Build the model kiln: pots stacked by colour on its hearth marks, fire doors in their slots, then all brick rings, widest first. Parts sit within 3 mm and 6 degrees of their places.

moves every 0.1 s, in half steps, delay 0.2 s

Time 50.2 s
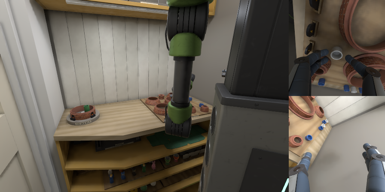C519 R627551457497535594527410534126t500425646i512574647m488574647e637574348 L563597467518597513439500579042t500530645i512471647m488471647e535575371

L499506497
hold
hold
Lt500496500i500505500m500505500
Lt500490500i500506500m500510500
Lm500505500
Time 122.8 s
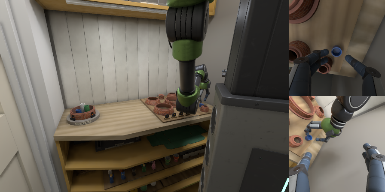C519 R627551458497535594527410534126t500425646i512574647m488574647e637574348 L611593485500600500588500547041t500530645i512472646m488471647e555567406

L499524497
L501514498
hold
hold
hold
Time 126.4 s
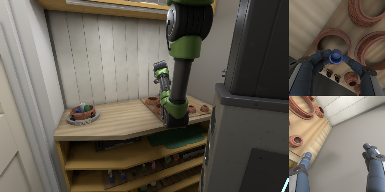C519 R627551458497535594527410534126t500425646i512574647m488574647e637574348 L531582470501600500553499585026t500522645i512478647m488479646e534575384

L366488472499466502500
L366488472501468503500
L366488474501468503500
L366488472499466502500
L366486472499466502500
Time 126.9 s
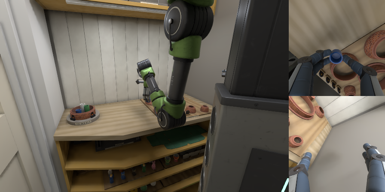C519 R627551458497535594527410534126t500425646i512574647m488574647e637574348 L502580464501600500530499595026t500522645i512478647m488479646e529574385

L366486472499466502500
L366486472499466502500
L366488472499466502500
L369488471499466502500
L369488471501466503500t500495499i500505498m500505499
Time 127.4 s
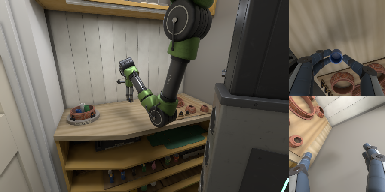C519 R627551458497535594527410534126t500425646i512574647m488574647e637574348 L473578459501600500505500600026t500522645i512478647m488479646e518572390

L369486471501466503500
L367486470499468502500
L366486472499468502500
L366486472499468502500
L369486471501470503500
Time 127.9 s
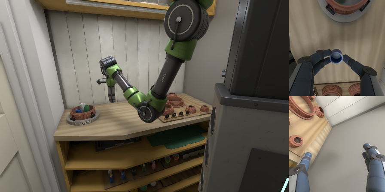C519 R627551458497535594527410534126t500425646i512574647m488574647e637574348 L443576453501600500480500598026t500522645i512479646m488479647e504567395

L369486471502474501500
L369486471502480501500
L369488471499484502500
L381498474499488502500
L397508476
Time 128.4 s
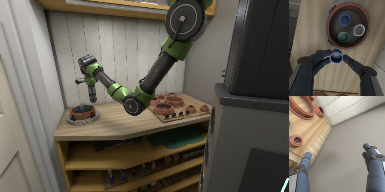C519 R627551458497535594527410534126t500425646i512574647m488574647e637574348 L414573447501600500461500592026t500522645i512479646m488479647e486558397

L429518483
L459522489
L484518496
hold
hold
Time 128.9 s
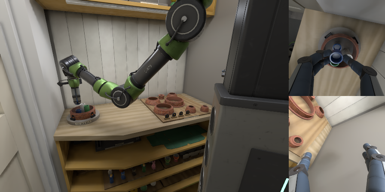C519 R627551458497535594527410534126t500425646i512574647m488574647e637574348 L396576444501600500457501590026t500522645i512479646m488479647e478551397

hold
hold
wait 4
L502512496502500501500
L503526497
L503538497
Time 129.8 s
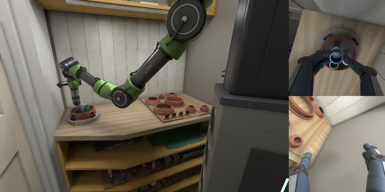C519 R627551458497535594527410534126t500425646i512574647m488574647e637574348 L396577444500600500457500590026t500522645i512479646m488479647e478552396

L501538498
L501532498
L502522496
L502510496
hold
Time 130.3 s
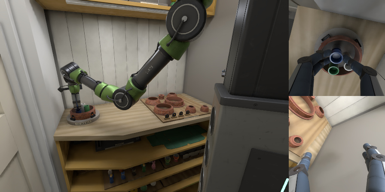C519 R627551458497535594527410534126t500425646i512574647m488574647e637574348 L396585444500600500457500590026t500522645i512479646m488479647e480554396

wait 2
Lt500497499i500502499m500503499
Lt500499500i500501500m500501500
Lt500502500i500498500m500498500
Lt500503500i500497500m500497500
Lt500504500i500496500m500496500
Lt500506500i500494500m500494500
hold
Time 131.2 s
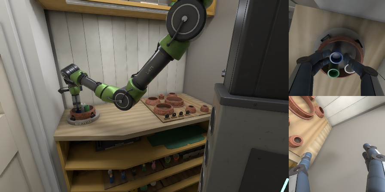C519 R627551458497535594527410534126t500425646i512574647m488574647e637574348 L396586444500600500457500590032t500525645i512476646m488476647e481554395

Lm500496500
hold
hold
L501488498
L501468498
L516448498
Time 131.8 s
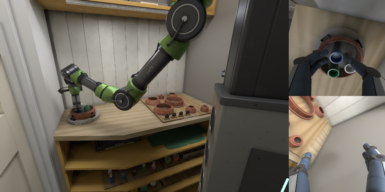C519 R627551458497535594527410534126t500425646i512574647m488574647e637574348 L396586444500600500457500590042t500530645i512471646m488471647e481554395

L539438499
L574450501500504500500
L606470501499508502500
L629490502499516502500
L640502503499522502500
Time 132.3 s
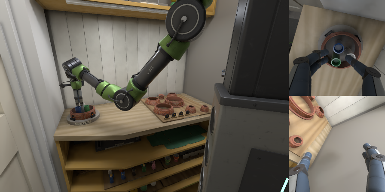C519 R627551458497535594527410534126t500425646i512574647m488574647e637574348 L404576444499600501458499591042t500530645i512471646m488471647e485557395

L642508503499528502500
L640510503501534503500
R502506496499500502500 L640510503501536503500
R502518494497500503500 L643510502501538503500
R504542491491500507500 L643510502501538503500
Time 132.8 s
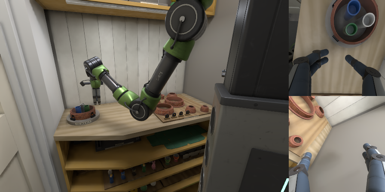C519 R627551458497535594528410534126t500425646i512574647m488574647e637574348 L437577445496600501478498598042t500530645i512471646m488471647e505568391

R504568486486500512500 L643510502501540503500
R504590480480502516500 L642508503501538503500
R503604473478504517500 L642510503501538503500
R504608465478504517500 L640510503501538503500
R504608460478506517500 L640510503501538503500
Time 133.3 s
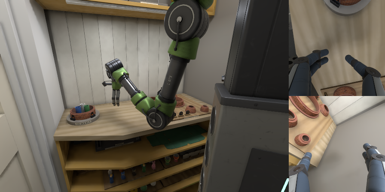C519 R627564455495543590534416542126t500425646i512574647m488574647e638575341 L464579446493600503504497600042t500530645i512471646m488471647e524574382

R504604454476506516500 L640508503503538503500
R504602450476506516500 L640508503503538503500
R503600442475506513500 L641510501504538502500
R500598437476506511500 L639510500504538502500
R500592433476508510500 L638510502504538502500
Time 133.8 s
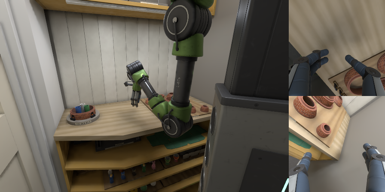C519 R628587446493558581546429554126t500425646i512574647m488574647e638575329 L495581447491599506532497595042t500530645i512471646m488471647e538575369

R502590427475508507500 L638510502504538502500
R502586423475506503500 L640510503504538502500
R500582418476504501500 L640510503504538502500
R502576414476502496500 L639510504504538502500
R503572410476502494500 L639510504504538500500
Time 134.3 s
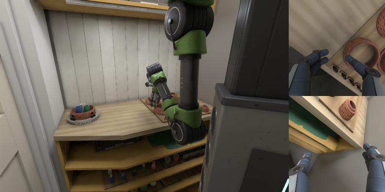C519 R628608431493571570552443563126t500425646i512574647m488574647e638574317 L525583448491599511558496582042t500530645i512471646m488471647e540574356

R505566405476500490500 L639510504504534500500
R509558402476498485500 L639510504504530500500
R514548400475494481500 L635510505503522499500
R520538400475492477500 L624508505503516499500
R522528412480492476500 L604508505
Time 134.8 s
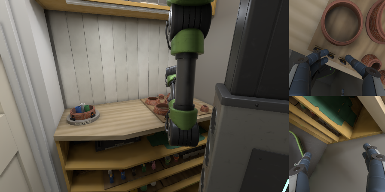C519 R629623411499583556549451572126t500425646i512574647m488574647e638572305 L555586449492599515577496564042t500530645i512471646m488471647e532574356

R520516432484492480500 L577506502501506498500
R513506458491494485500 L548502501
L522500499
R503500493 L506500500501500498500
R501500498498500499500
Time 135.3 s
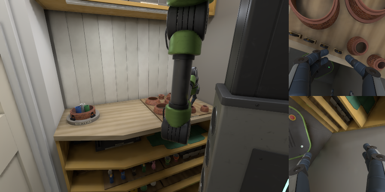C519 R634628395508589546538455581126t500425646i512574647m488574647e640569298 L573587449493598516580495559042t500530645i512471646m488471647e531574362

L500500500
hold
hold
hold
hold
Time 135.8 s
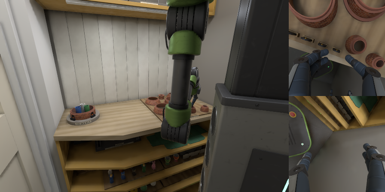C519 R634628395509589545537455581126t500425646i512574647m488574647e640569298 L574587450494598517580495559042t500530645i512471646m488471647e531574361

R497500501 L498500499
hold
hold
L500500500
R500500500
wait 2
L502498501 B499501500
L506498500 B498503499
L510498502 B496505498
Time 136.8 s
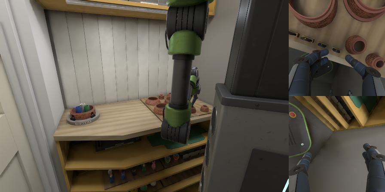C519 R634628395509589545537455581126t500425646i512574647m488574647e640569298 L574587450494598517580495560042t500530645i512471646m488471647e530574362

L514500504 B494507498
L518500508500498500500 B492509498
L523498507 B491510498
L525498508 B491511497
L527498509501498498500 B491512497
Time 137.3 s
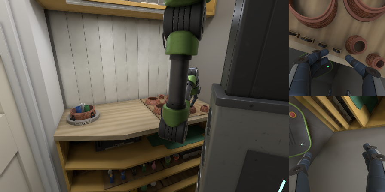C519 R630628393509589545538455581126t500425646i512574647m488574647e635569296 L574587450494598516580495559042t500530645i512471646m488471647e527575363

L528500510 B491512497
L528500510 B491511497
L527500509500498500500 B491510497
L523500507 B492509498
L519498506 B494507498
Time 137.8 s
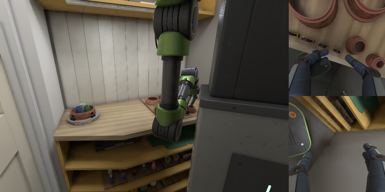C519 R623628391510589545539455581126t500425646i512574647m488574647e627569293 L573587450495598517580494559042t500530645i512471646m488471647e522575366

L516498504 B495505498
B497504499
L506500500
hold
hold
